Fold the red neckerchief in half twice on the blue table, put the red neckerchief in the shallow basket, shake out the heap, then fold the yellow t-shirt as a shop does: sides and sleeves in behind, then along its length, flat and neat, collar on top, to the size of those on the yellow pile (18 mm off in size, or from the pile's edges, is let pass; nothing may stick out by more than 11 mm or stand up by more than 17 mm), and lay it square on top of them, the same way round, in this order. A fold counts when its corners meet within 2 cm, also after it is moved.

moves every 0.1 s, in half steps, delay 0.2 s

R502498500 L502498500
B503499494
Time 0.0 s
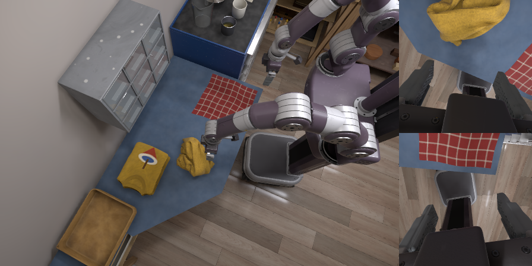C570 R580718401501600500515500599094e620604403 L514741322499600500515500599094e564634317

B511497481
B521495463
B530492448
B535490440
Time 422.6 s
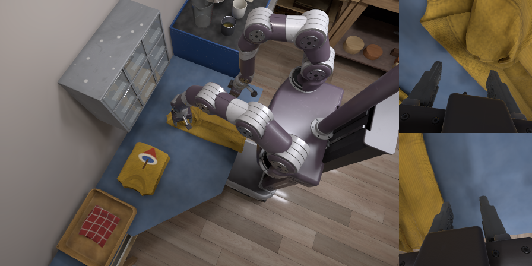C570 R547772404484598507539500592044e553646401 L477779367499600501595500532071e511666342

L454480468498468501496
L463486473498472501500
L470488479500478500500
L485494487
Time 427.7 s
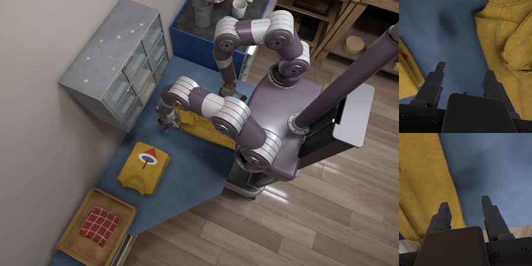C570 R543779393509600497538500593050e527653396 L465774359500600500582500557060e491655342

R534516460496500491500
R537518456494500492500
R536520454495500494500
R535520453495500494500
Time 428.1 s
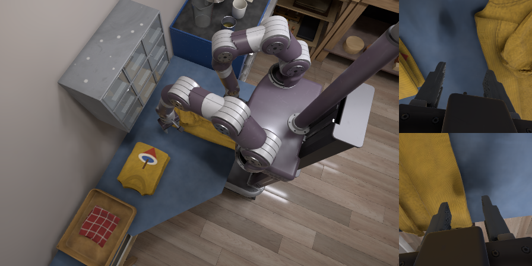C570 R550783384516599494538499593050e525659388 L465774359500600500582500557060e491655342

R535520453497500493500
R534518455497500495500
R530516460496500495500
R524514467
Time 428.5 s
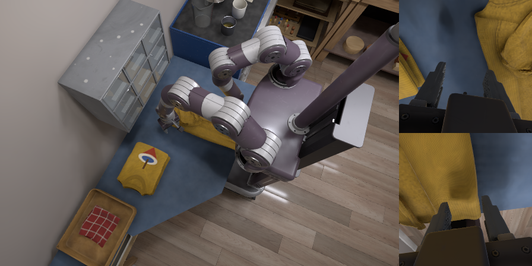C570 R558788375520598493538499593050e524666374 L465774359500600500582500557060e491655342

R519510474496500497500
R510506484
hold
hold
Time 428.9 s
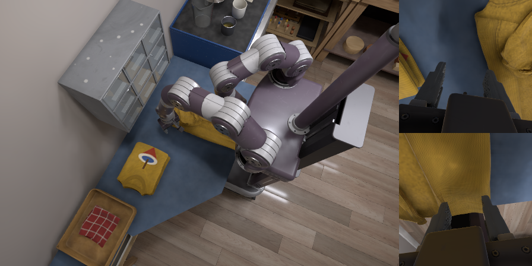C570 R562791369523597491537500593050e525670367 L465774359500600500582500557060e491655342

R501498502
R503500501500500500497
R504504500
R505510497500500500496
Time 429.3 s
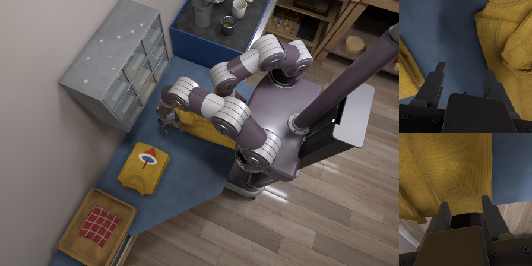C570 R561791369523597491538500593047e525670367 L465774359500600500582500557060e491655342

R505514497
R506516499
R506516499
R506516499
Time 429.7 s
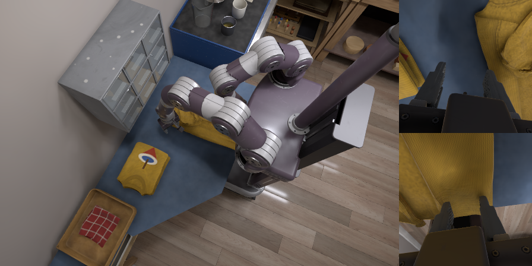C570 R563794369523597491537500593043e525674366 L465774359500600500582500557060e491655342

R504514498
R502510499501500502497
R500508500
R503506501500500500500
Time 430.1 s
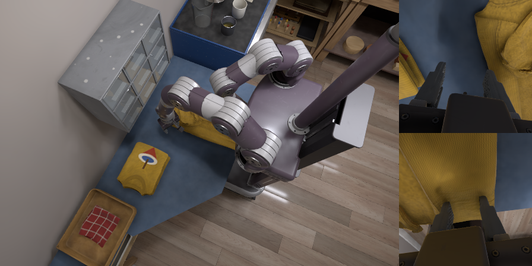C570 R563797369522597491538500593042e525677365 L465774359500600500582500557060e491655342

hold
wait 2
R504502498
R507502497
R512502497
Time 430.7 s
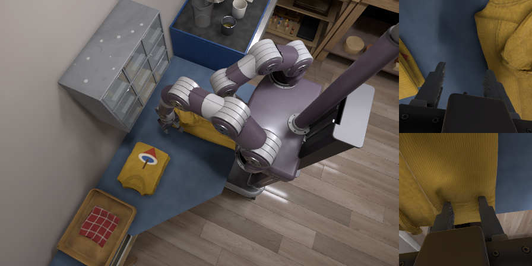C570 R563797368522597491538500593040e525677365 L465774359500600500582500557060e491655342

R514502496
R515502495
R515502495
R514502496
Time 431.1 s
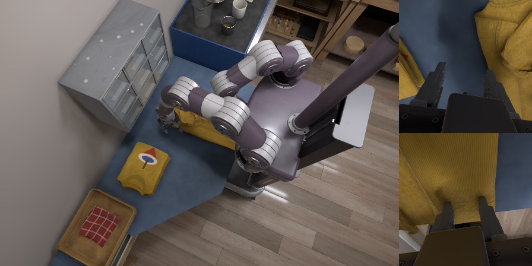C570 R565797368522597491538500593040e527678363 L465774359500600500582500557060e491655342

R512502497
hold
R508502498
hold
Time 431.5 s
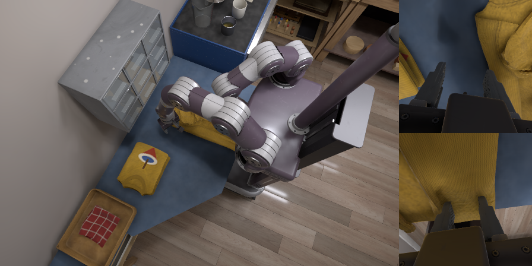C570 R566797367522597491538500593040e528678361 L465774359500600500582500557060e491655342

hold
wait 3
R503492501499496498500
R499482503499494498500
R494476505499492498500
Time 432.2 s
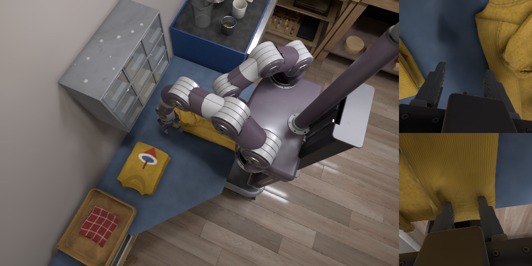C570 R566797367522597491537500593040e528677361 L465774359500600500582500557060e491655342

R490474507500492500500
R486476513499496503500
R482478519498500505500
R475480527499504507500
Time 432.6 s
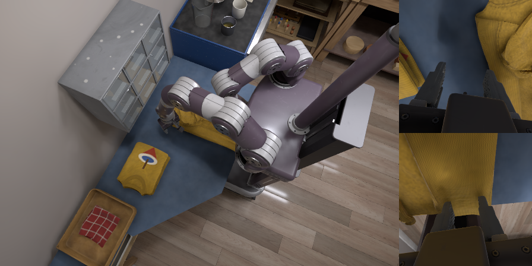C570 R564792369523597492532500595040e526672365 L465774359500600500582500557060e491655342

R470482536500508509500
R464484541502510510500
R459484545503510512500
R457484549506508513500
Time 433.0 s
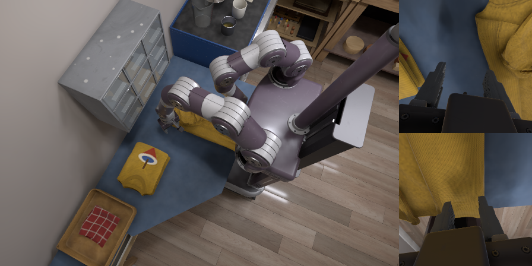C570 R558788375517598490536503593040e524666378 L465774359500600500582500557060e491655342

R457484549508506512500
R454484548507502510500
R454482548507498510500
R452480549508494512500
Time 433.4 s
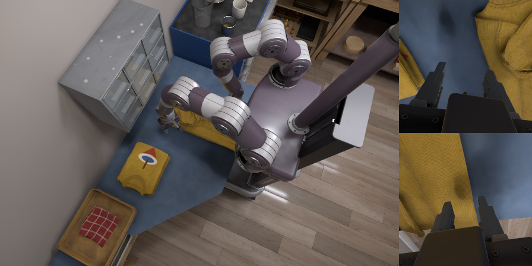C570 R547784386508599493540503591040e525660392 L465774359500600500582500557060e491655342

R449480548507492515500
R449478546510490517500
R447478547510486517500
R450482545511482515500
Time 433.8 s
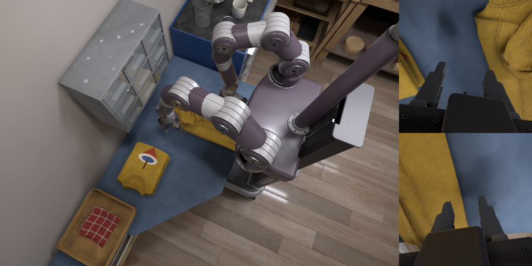C570 R538781395499600497536503593040e527654400 L465774359500600500582500557060e491655342

R453486542510482511500
R455492536507480506500
R458496533504478500500
R462496531504476500500
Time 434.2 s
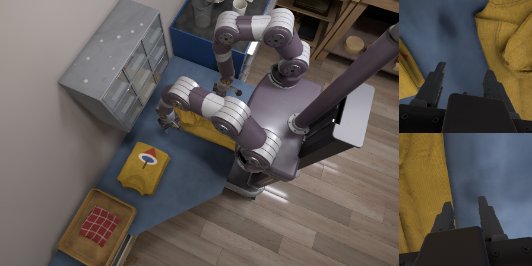C570 R527777405490599502523500597040e529651406 L465774359500600500582500557060e491655342

R463498530504474500500
R463498528504474498500
R463496528504474498500
R466498527504474500500
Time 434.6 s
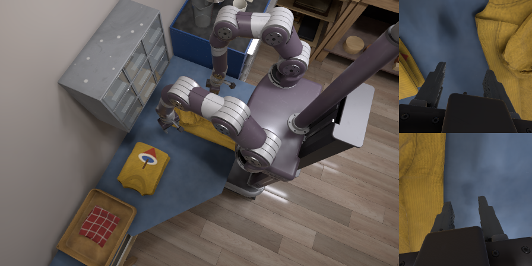C570 R518777411490599503504498600040e528650410 L465774359500600500582500557060e491655342

R469498523504476500500
R474498519504478498500
R477496517502480499500
R484498512503484501500
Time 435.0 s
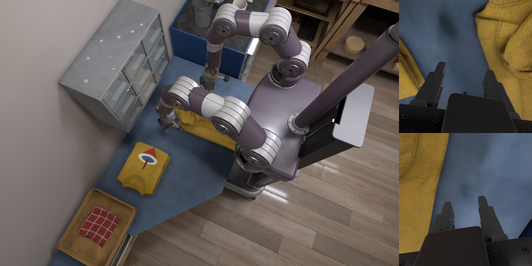C570 R511777417490599503485495599040e527651412 L465774359500600500582500557060e491654342

R488498508503488501500
R495498504
Re489500505
Re489500505
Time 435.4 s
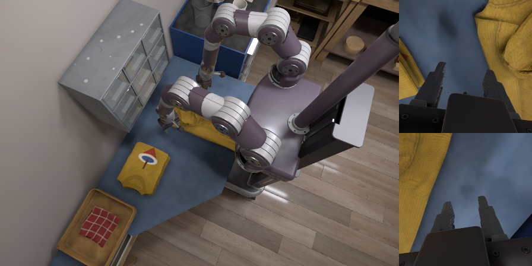C570 R507777419490599503474494596040e527652413 L465774359500600500582500557060e491654342

Re489498505
R502498499500500500500
hold
L504500500500498500496
L515506508500488500500
L527514520500478500494
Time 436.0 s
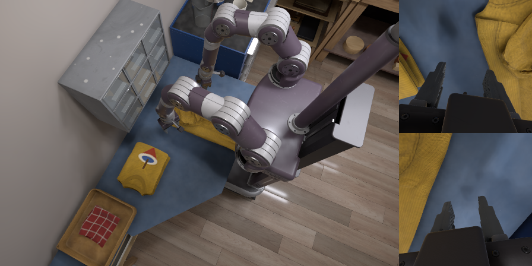C570 R507777420490599503474494597040e527652413 L465774359500600500582500558057e491655342

L535520528500470500500
L539524531498466501495
L539526531498466501500
L537528527500468500500
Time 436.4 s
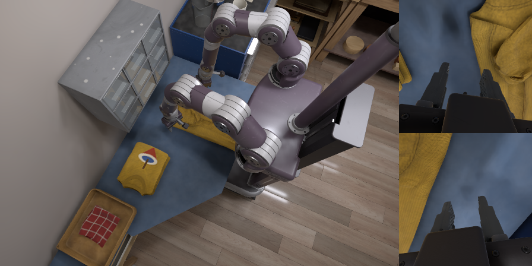C570 R507777420490599503474494597040e527652413 L472779365500600499568500574045e495658348

L530528521503474501500
L524528518500480500497
L517526512500484500500
L512526507502488499500
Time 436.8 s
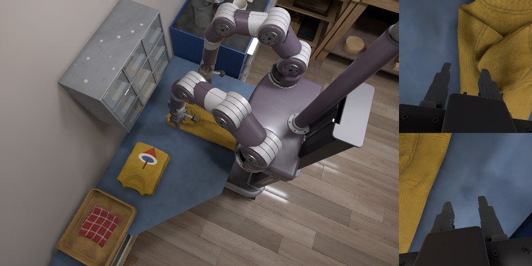C570 R507777420490599503475494597040e527652413 L478785370500600499552501586042e498663353

L510528502502492499500
L508528503501494502500
L508526503501494502500
L507524501500496500500
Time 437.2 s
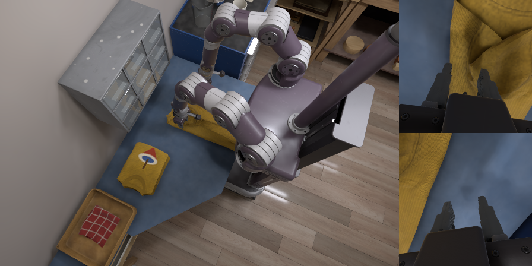C570 R507777420490599503475494597040e527652413 L480791372500600499546500589042e499669354

L504520500500496500500
L504516500
L503506501500500500497
L502500499
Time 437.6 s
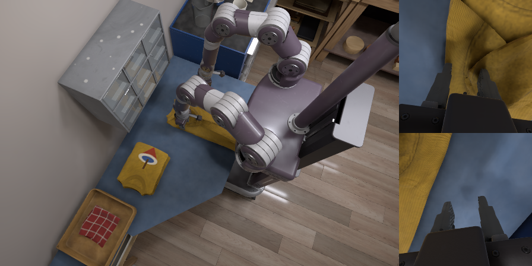C570 R507777420490599503475494597040e527652413 L481796372500600499542501591042e499674355

hold
hold
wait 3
L501500497
hold
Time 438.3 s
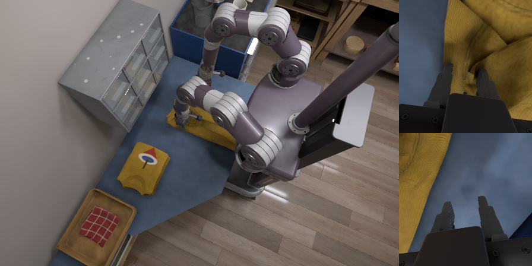C570 R507777420490599503475494597040e527652413 L481797372500600499543501590039e499674355

L501500497
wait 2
L504500498
L505502497501500502493
L506502499
L506500499500500500493
L505500502
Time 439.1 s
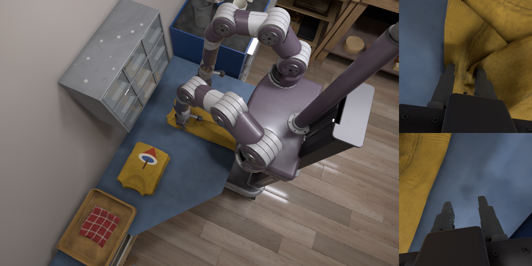C570 R507777420490599503475494597040e527652413 L481797372500600500543501590032e499674355

L505502502500500500492
L505500502
L505500502500500500492
L504500505
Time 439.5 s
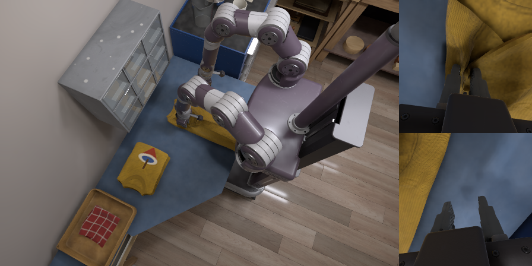C570 R507777420490599503475494597040e527652413 L482797373500600500543500590012e500674356

L504500505500500500496
L504500505
L504500505
L504500505
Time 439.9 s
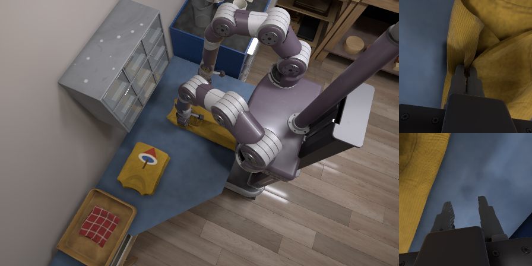C570 R507777420490599503475494597040e527652413 L483797374500600500543500590007e500674357

L504500505
hold
hold
hold
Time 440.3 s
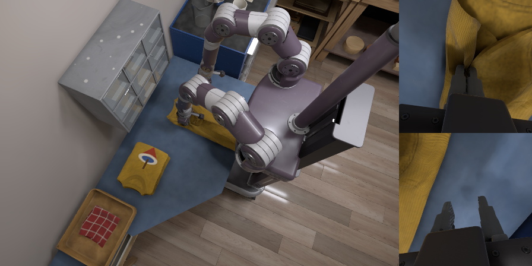C570 R507777420490599503475494597040e527652413 L483797375500600500543501590007e501675357

hold
L503500501
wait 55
L500492500500502500500
L497484499500506500500
L495480498500510500500
